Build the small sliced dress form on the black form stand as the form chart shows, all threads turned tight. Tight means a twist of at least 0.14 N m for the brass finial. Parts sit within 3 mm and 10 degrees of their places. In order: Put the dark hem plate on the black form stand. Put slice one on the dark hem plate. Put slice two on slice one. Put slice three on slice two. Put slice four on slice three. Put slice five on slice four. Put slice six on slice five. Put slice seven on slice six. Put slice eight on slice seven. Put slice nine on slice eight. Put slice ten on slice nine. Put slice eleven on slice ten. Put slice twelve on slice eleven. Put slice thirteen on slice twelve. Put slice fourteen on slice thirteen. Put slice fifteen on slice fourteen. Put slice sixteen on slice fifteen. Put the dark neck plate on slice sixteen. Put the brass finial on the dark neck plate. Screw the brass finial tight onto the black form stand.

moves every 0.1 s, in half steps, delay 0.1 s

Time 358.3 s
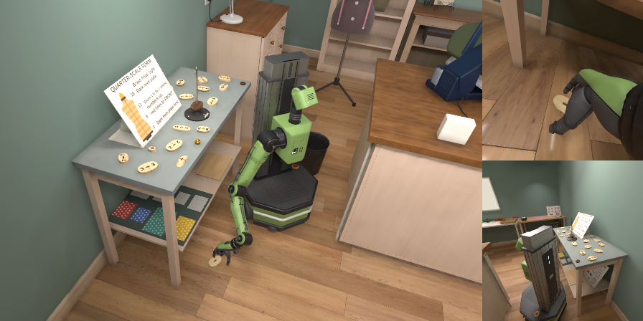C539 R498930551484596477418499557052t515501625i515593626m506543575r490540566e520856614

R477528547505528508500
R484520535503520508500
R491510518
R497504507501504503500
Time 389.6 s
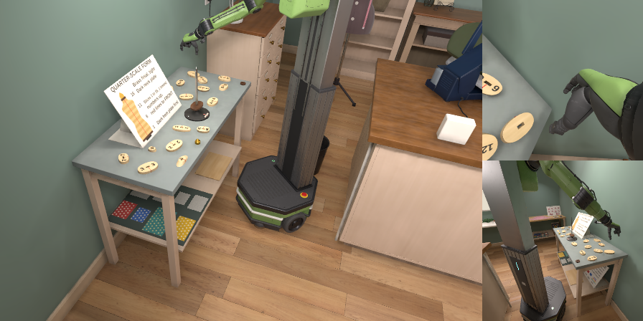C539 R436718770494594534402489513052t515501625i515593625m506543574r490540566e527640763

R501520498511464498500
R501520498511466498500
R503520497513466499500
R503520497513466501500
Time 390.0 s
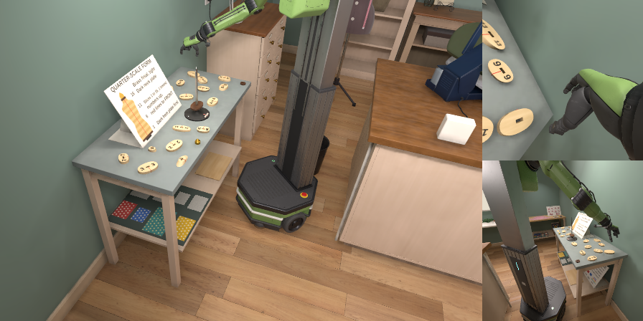C539 R436722770486591540401490487052t515501625i515593625m506543574r490540566e528642762

R505520498513466501500
R507518498514466501500
R508518497514466501500
R510518497516466504500
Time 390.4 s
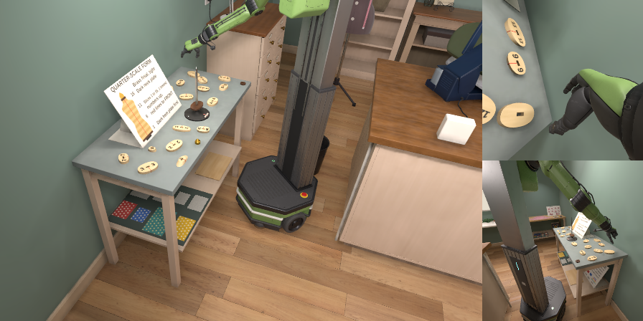C539 R436726770475586544408492462052t515501625i515593625m506543574r490540566e530643761

R510518497515466506500
R512518496515468506500
R513518494517468507500
R515516495517468507500
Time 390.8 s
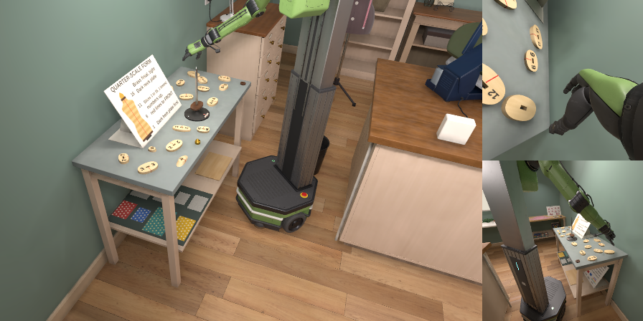C539 R438730769461580545420494441052t515501625i515593625m506543574r490540566e531645760

R517514496516468508500
R519514496517470511500
R519514495517470511500
R517512494513476510500
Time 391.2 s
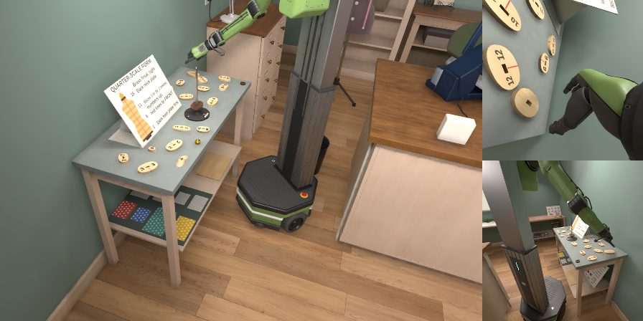C539 R441733768445571544435497424052t515501625i515593625m506543574r490540566e533647758

R513508494510484506500
R508504497505492504500
hold
hold
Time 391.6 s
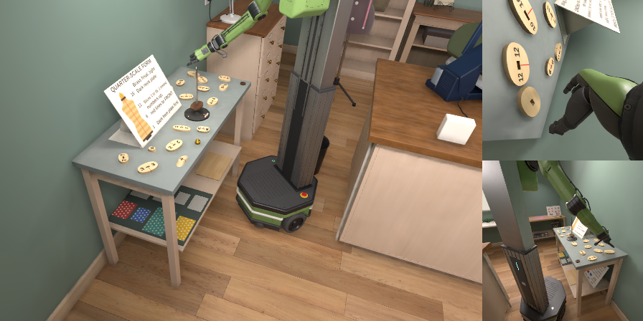C539 R442734767439567543442499419052t515501625i515593625m506543574r490540566e534647757

hold
R499500502501502498500
R500500504501504498500
hold
hold
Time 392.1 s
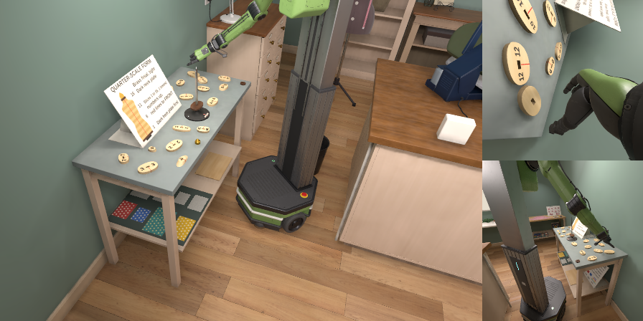C539 R443734768441568544440499420052t515501625i515593625m506543574r490540566e533647757

hold
R501504498
R501516498e500516500
R501534498e500534500
R500548500e497548497
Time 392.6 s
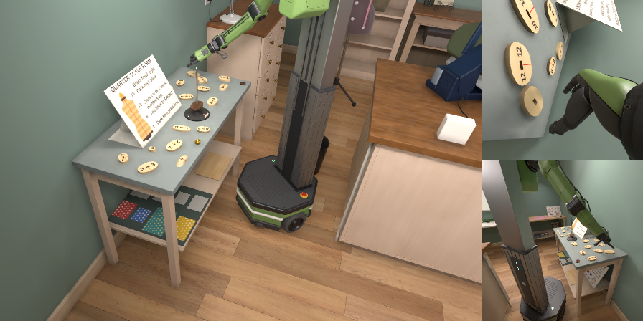C539 R443737768441568544440499420052t515501625i515593625m506543574r490540566e533651757

R497554501e495552492
R497552501e496550494
R498548499e498548499
R500542500e502544505
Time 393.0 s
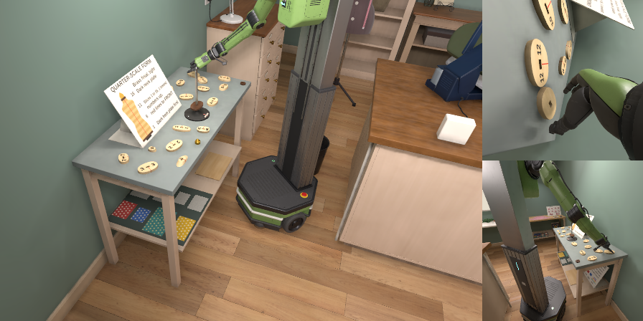C539 R443748768441567544440499420052t515501625i515593625m506543574r490540566e533661756

R500532500e506536513
Re506518511
R500502500
hold
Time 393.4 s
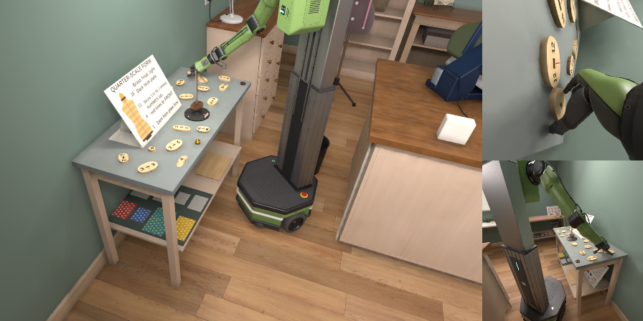C539 R442752768441568544440499420052t515501625i515593625m506543574r490540566e533666757

hold
hold
R500502500t500503500i500496500
Rt500511500i500488500
Rt500511500i500488500
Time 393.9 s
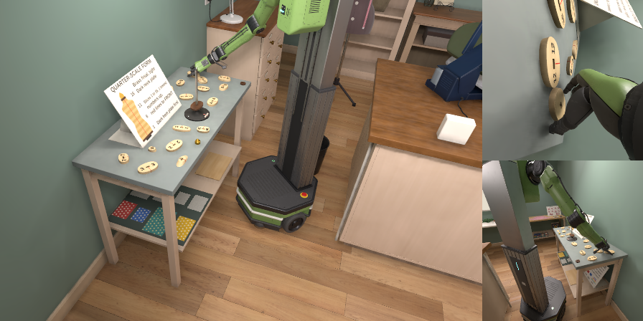C539 R442752768441568544440499420049t515502625i515590625m506543574r490540566e533666757

Rt500511500i500488500
Rt500510500i500488500
Rt500499500i500499500
Rt500503500i501496500m500500499r500500499
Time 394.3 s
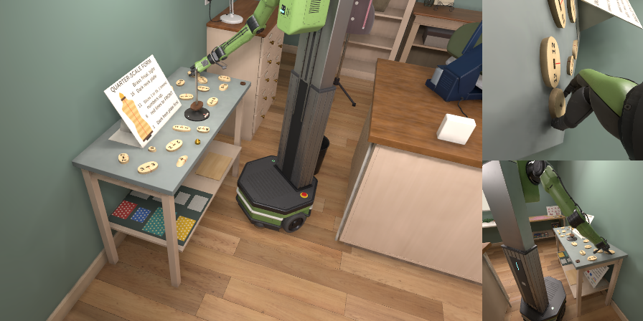C539 R442752768441568544440499420034t515512625i514579626m506543574r490540566e533666757

Rt501509499i502492499m500500497r500500497
Rt501512499i501490499
Rt501511499m500500497r500500497
Rt501513498i501487498m500500497r500500497
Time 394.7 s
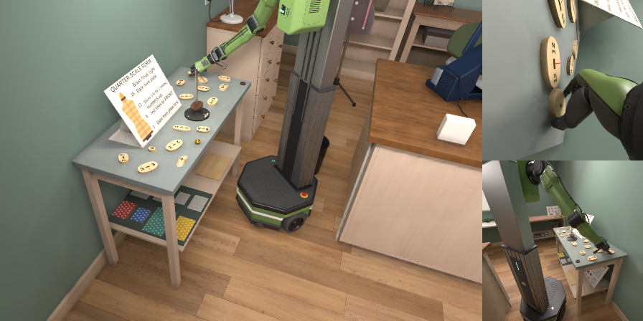C539 R442752768441568544440499420034t515512625i515578626m506543571r490540563e533666757

R500498500m500500497
R500482500499498497500t501512499m500500497r500500497
R500464500495498496500
R503454493487500495500m500500497r500501497
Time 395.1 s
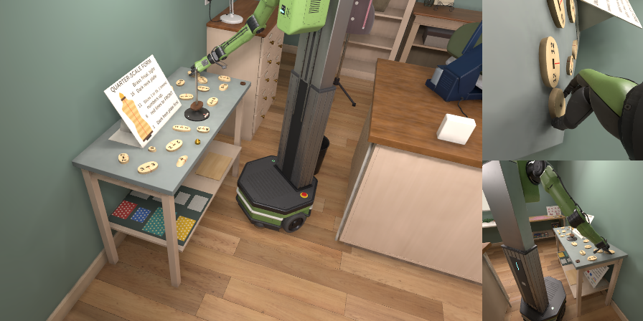C539 R442750768441568543441499419034t515512624i515578625m506543567r490541560e535663760

R505454482477502493500
R508462473469506492500m500500497r500501498
R510472468464508493500
R513478460462506494500
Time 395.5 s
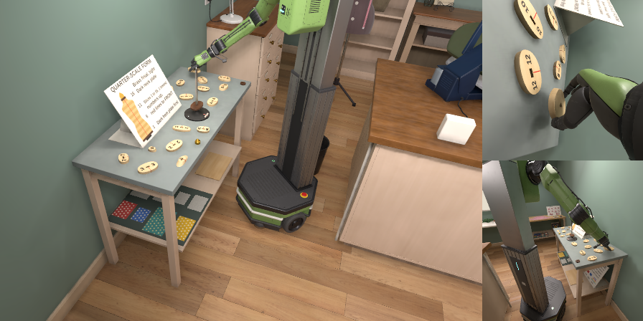C539 R444742764446578532438489422034t515512624i515578625m506543564r490542557e537657768

R516480459462506492500t501513499m500501499r500501499
R519482456462506492500
R522484455461506489500
R526486456461504489500
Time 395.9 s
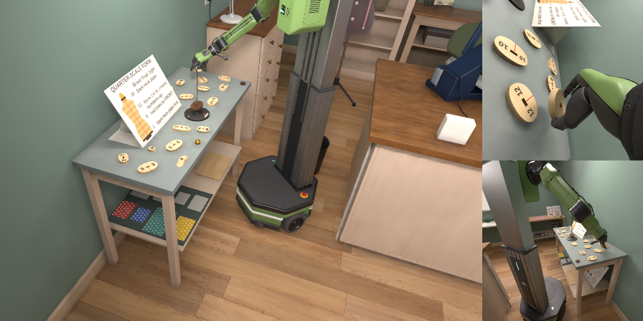C539 R447739754451587512434472431034t515512624i515578625m506544563r490543556e539654771

R527488457462504487500
R530490456465504486500
R532490457465506486500
R534492457463506486500
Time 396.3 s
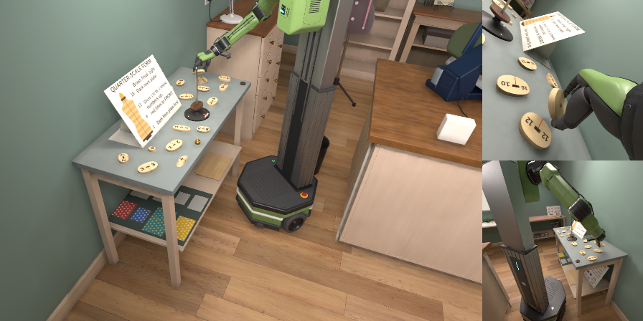C539 R453736744459591490428462442034t515512624i515578625m506544563r490543556e542652772

R536492458463506486500
R537492461465506484500
R536492463466506483500
R536494463466506483500
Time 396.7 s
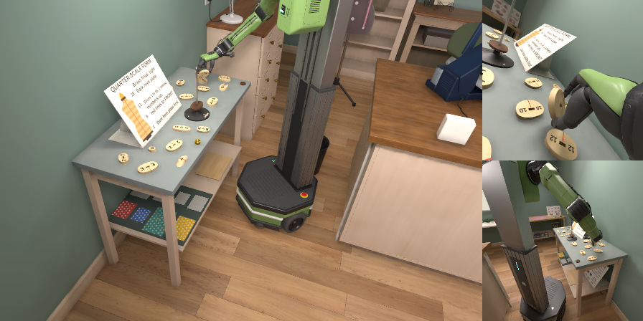C539 R461735735469590468421457456034t515512624i515578625m506544563r490543556e545653773

R537496465466506483500
R539496466464508482500
R538496470466508483500
R538496470466510483500
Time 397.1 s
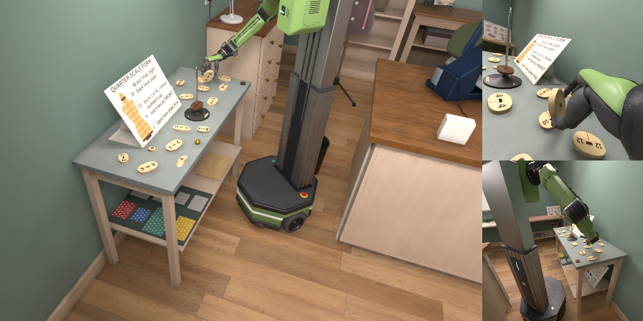C539 R469734727478583448414459471034t515512624i515578625m506544563r490543556e550654772

R537498471466510483500
R537500471468512483500
R536502473468512483500
R535502475469512481500
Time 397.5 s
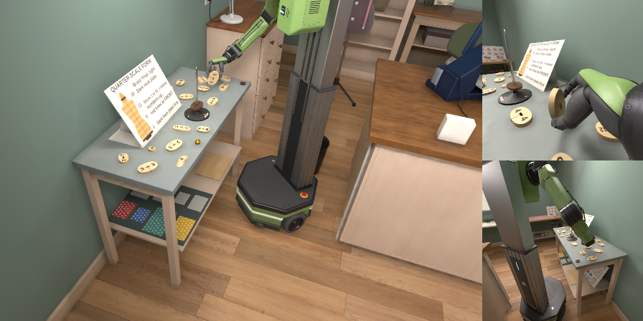C539 R477734721483571431407465487034t515512624i515578625m506544563r490543556e555658769

R535504477469514481500
R535506477469514481500
R537508478469514481500
R537510478469516481500
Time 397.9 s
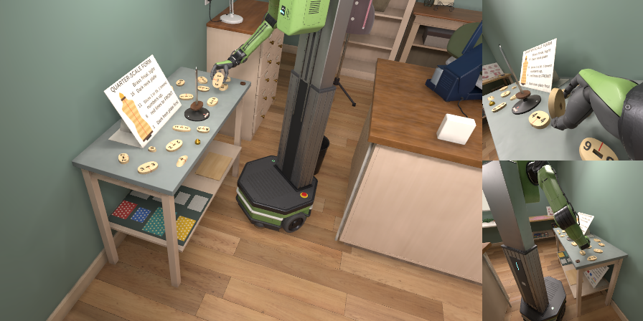C539 R484734715484556418403477503034t515512624i515578625m506544563r490543556e561661765

R535514477470516482500
R534516474470516482500
R533516476470516482500
R528516479476514484500
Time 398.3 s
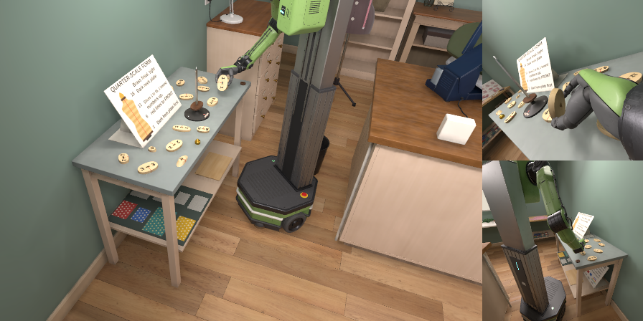C539 R491737710481539410402492517034t515512624i515578625m506544563r490543556e568666758

R519512484483510489500
R510506491491506495500
R503502497
hold
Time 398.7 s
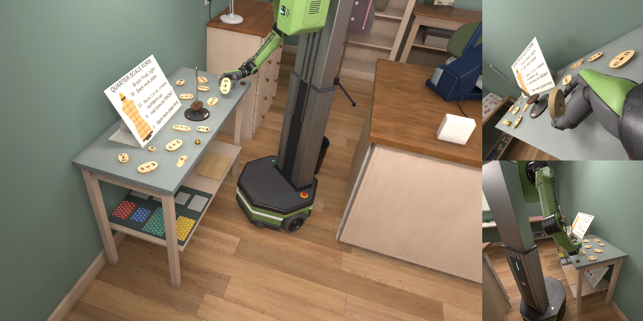C539 R495738707477530407403501524034t515512624i515578625m506544563r490543556e570668755

hold
hold
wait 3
R499506502502502501500
R501514503502504501500
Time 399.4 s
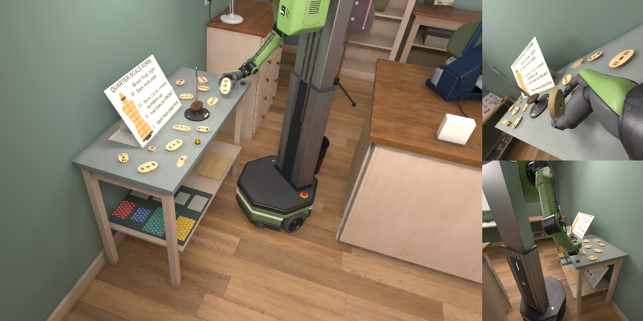C539 R495739707477531408403501524034t515512624i515578625m506544563r490543556e570668755

R502522501502506501500
R503526499502506501500
R503524499502506501500
R500518500
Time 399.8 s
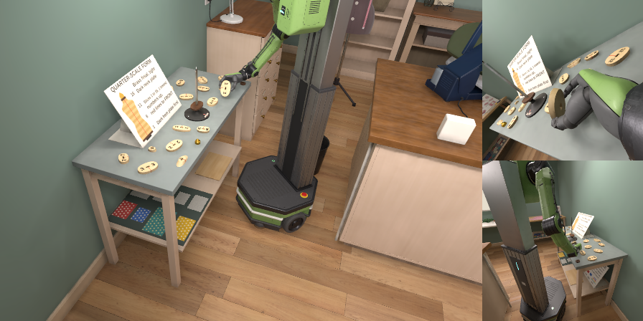C539 R495744707474532409404500527034t515512624i515578625m506544563r490543556e570671751

R500510500503502499500
hold
hold
hold
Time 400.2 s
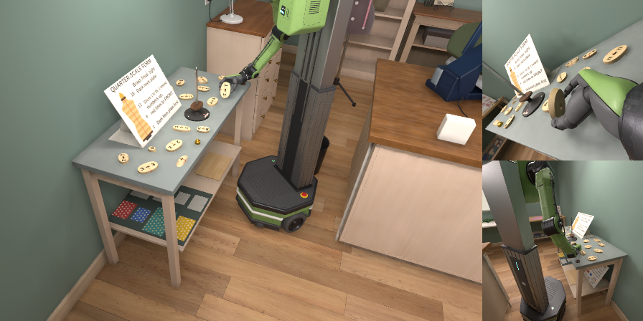C539 R495745707474533409404500528034t515512624i515578625m506544563r490543556e569671750

Rt500510499i501491499
Rt500503500i500497500
Rt500499500i500501500
Rt500498500i500502500
Rt500497500i500503500
Rt500496500i500504500
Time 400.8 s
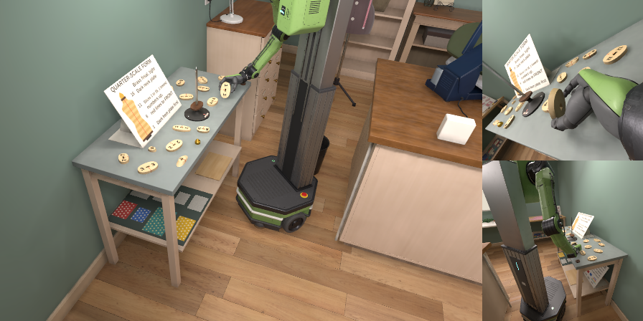C539 R495745707474533409404500528037t515510624i515580625m506544563r490543556e569671750

Rt500490500i500512500m500499505r500498504
Rt500492500m500500506r500497506
Rt500495500m500501507r500498507
Rm500500506r500500506
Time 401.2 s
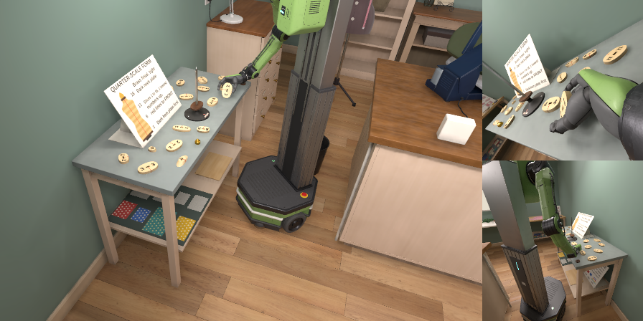C539 R495745707474533409404500528052t515501624i515591626m506544568r490540560e569671750

R502500501m500499505
R502498505502500501500
R504496512502498501500r500500501
R504492517504496501500
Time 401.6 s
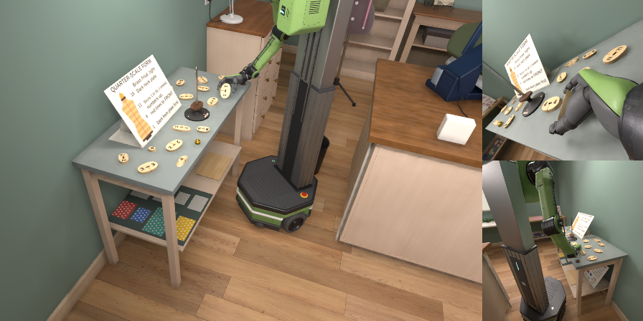C539 R495745708474534409404500528052t515500624i515592625m506543574r490541565e569671751

R507490522
R506490524500496500500
R508492524498498499500
R507492522496498499500
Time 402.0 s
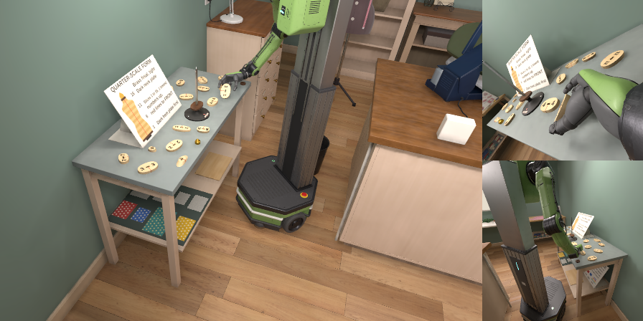C539 R496743713477534409403500525052t515500624i515592625m506543574r490540566e569668755

R507492522494498498500
R508492524
R508492524498498499500
R506492524498498499500
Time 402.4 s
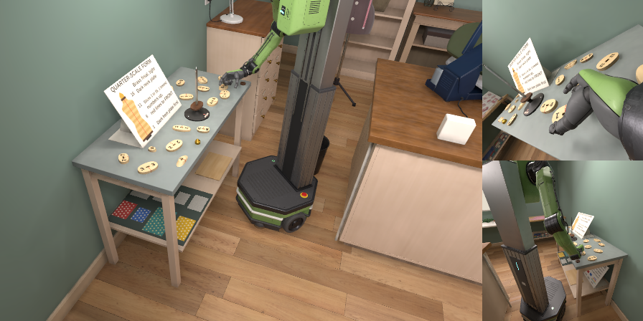C539 R498742717479532408403502523052t515500624i515592625m506543574r490540566e568666758

R507492522498498499500
R505492519500498500500
R503494514500498500500
hold
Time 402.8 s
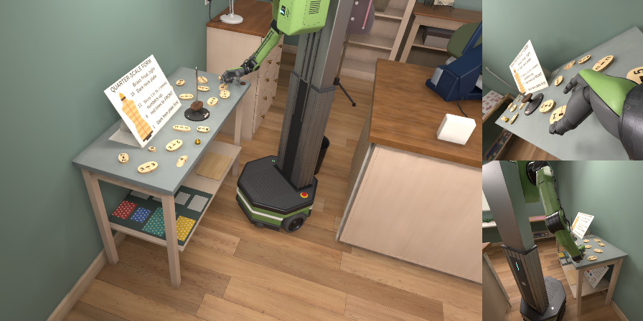C539 R499740722481531407402502520052t515500624i515592625m506543574r490540566e567665760

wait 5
R501500498
hold
hold
hold
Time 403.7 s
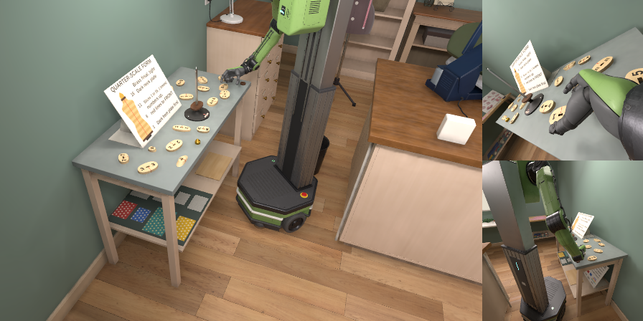C539 R499740722481531407402502520052t515500624i515592625m506543574r490540566e567665760

R498498499509498499500
R494498498519496496500
R493496497527494496500
R491494495533492493500
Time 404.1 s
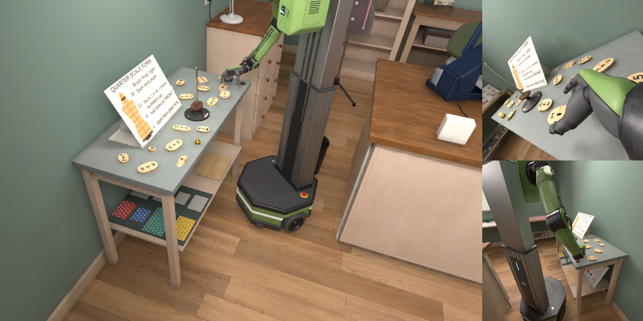C539 R498740722485541410402502518052t515500624i515592625m506543574r490540566e568661764

R491490490535490492500
R492488486535490492500
R493486484534490494500
R493484484534490494500
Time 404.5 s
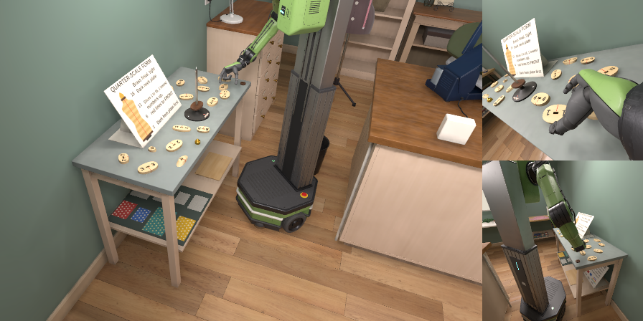C539 R497739720494563423401504511052t515500624i515592625m506543574r490540566e567653771

R491480484533492493500
R489478483532492495500
R487476484534492496500
R485474483533494498500
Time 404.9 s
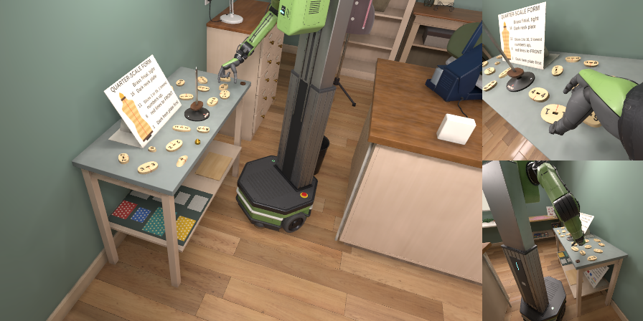C539 R495735717501580439400506506052t515500624i515592625m506543574r490540566e562647777

R491476486526494499500
R497482490520496499500
R500490496
hold
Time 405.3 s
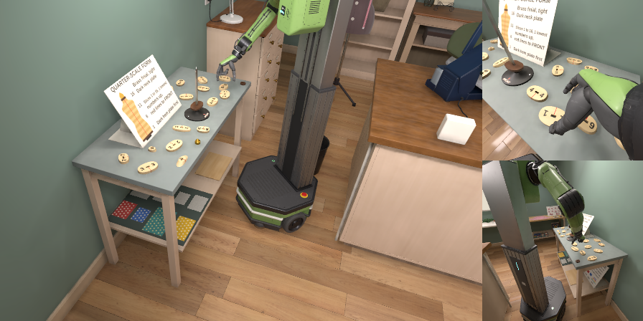C539 R494732715504588452400506503052t515500624i515592625m506543574r490540566e559645779

hold
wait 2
R500504500
R502518501e503516499
R502534501e501534498
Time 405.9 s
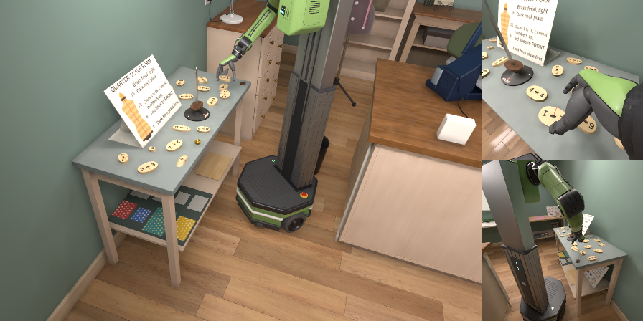C539 R494733715504587452400506504052t515500624i515592625m506543574r490540566e560646778

R500546500e503546499
R498544499e498546499
R498534499e497534501
Re497516503
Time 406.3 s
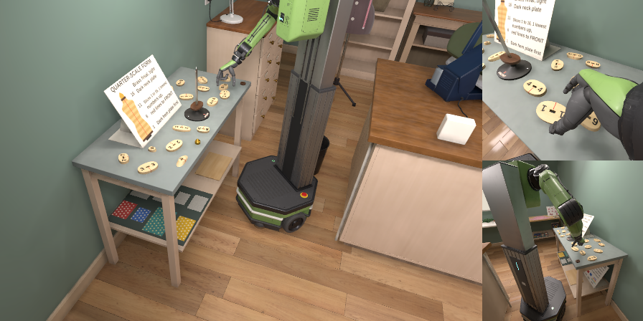C539 R494742716504587451400506504052t515500624i515592625m506543574r490540566e560655778

hold
hold
hold
hold
R501508496501500503500
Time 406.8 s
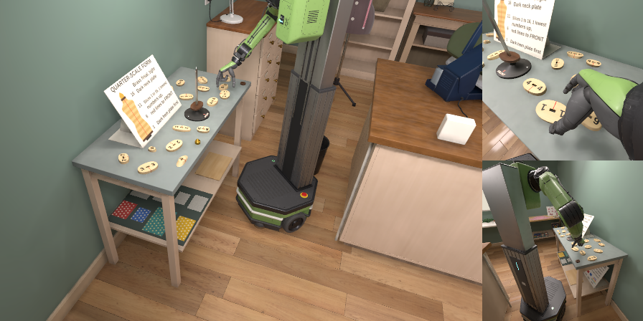C539 R494742715504587452400506504052t515500624i515592625m506543574r490540566e560655778

R502516494500502504500
R502522490500502506500
R501526487500502506500
R499532485500504506500
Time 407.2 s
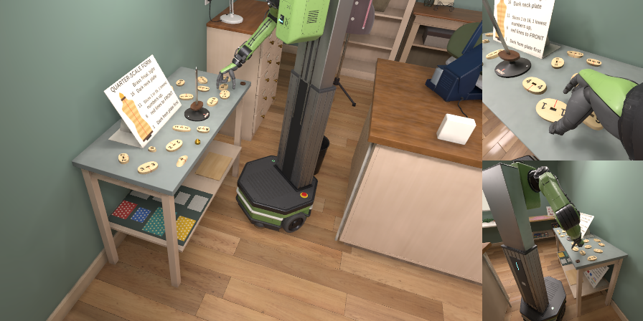C539 R494745714500587452400503504052t515500624i515592625m506543574r490540566e565661774

R500532483500504506500
R500528483500504504500
R501520487
R501510492
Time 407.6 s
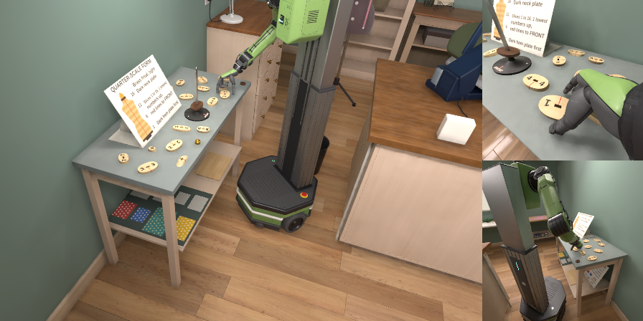C539 R494752711496587452400499507052t515500624i515592625m506543574r490540566e570668766

hold
R498500499500500500500
hold
hold
Rt500501500
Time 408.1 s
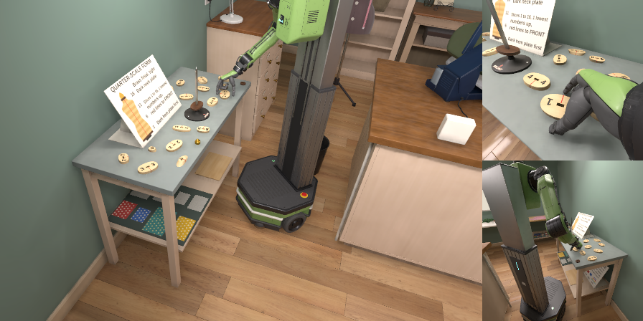C539 R494752710495587452400499508052t515501624i515592625m506543574r490540566e570669766

hold
R499502502
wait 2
Rt499500500
hold
R500500500t499508500i500492500
R500498500t499512500i500488500
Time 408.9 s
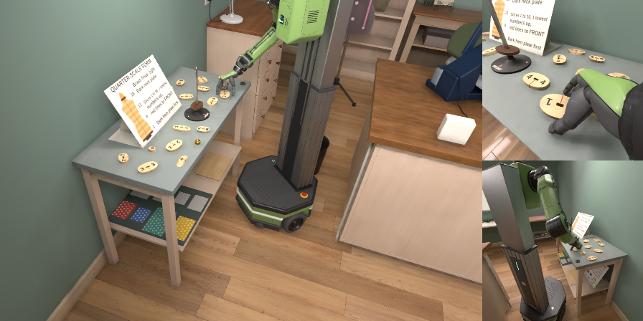C539 R494752711495587452400499508050t516502625i515590626m506543574r490540566e570668766

Ri500489500
Rt500511500i500489500
Rt500510500i500489500
Rt500501500i500498500
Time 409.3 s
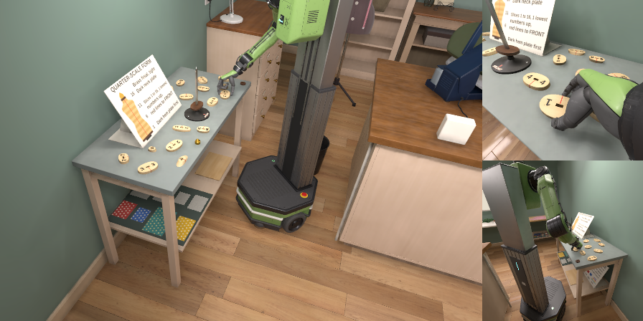C539 R494752711495587452400499508034t515512625i514579626m506543574r490540566e570668766

Rt500506499i501494499m500500498r500500498
Rt501511499i502490499m500500497r500500497
Ri501490499m500500497
Rt501513499i501487499m500500497r500500497
Rt500513499i501487498m500500497r500500497
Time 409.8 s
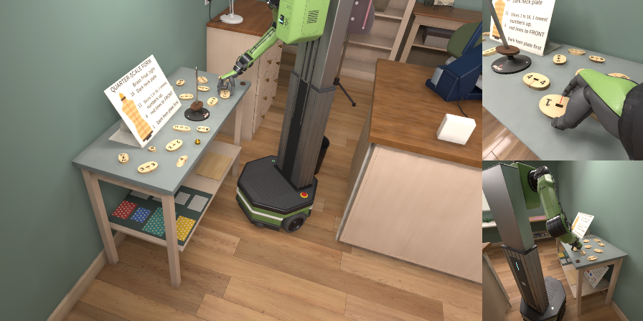C539 R494752711495587452400499508034t515512625i515579626m506543570r490540562e570668766

Rm500500497
R500486500500498500500m500500497r500500497
R498462499500496496500
R486450508502502490500m500500497r500501497
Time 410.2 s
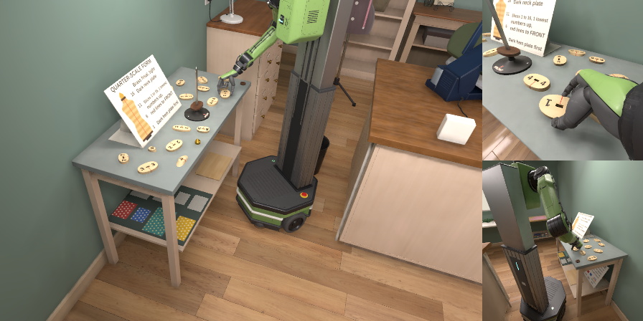C539 R494749711497587452400500507034t515512625i515578625m506543567r490541559e568666769

R470454523508514486500
R456466536515524484500
R453476544517530485500m500501498r500501499
R456482547517534489500
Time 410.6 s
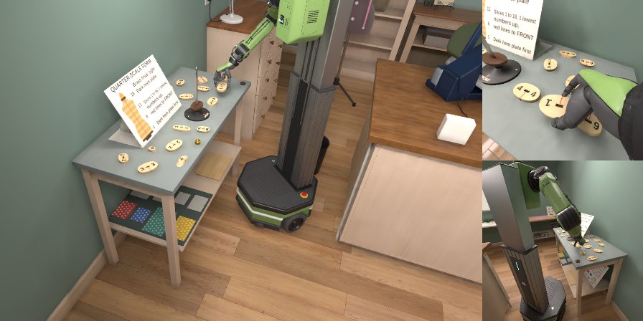C539 R486741717500591459403509521034t515512625i515578625m506544564r490542557e557658776

R461482549518536492500
R465482551517536494500
R467480552517536496500
R469480552516536498500
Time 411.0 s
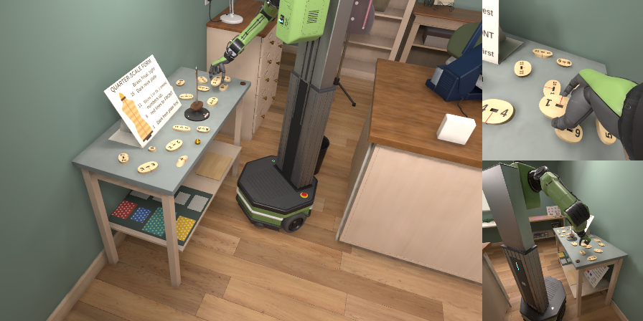C539 R479738729495596471412509547034t515512625i515578625m506544563r490542556e549655779

R473480554517536500500
R477478553516536502500
R481476555516536504500
R483474554516536504500
